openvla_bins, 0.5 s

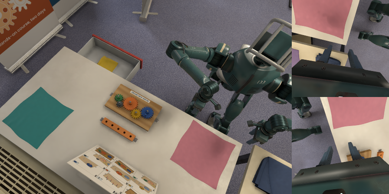R 285 64 1064, -11 51 86, -51 71 -48, 50. L 567 221 1007, -12 50 86, 51 -71 49, 51. Base. Camera 1955, 6 -43 -90

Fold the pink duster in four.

124 169 131 131 132 131 115 102 160 134 131 132 130 119 128 128 128
